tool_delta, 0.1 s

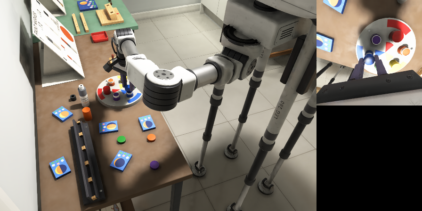R -121 704 840, -1 100 0, -82 0 58, 30. Base. Camera 1534, 0 70 72, 100 -1 0

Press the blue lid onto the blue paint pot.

R497499504500500500489 B500500500
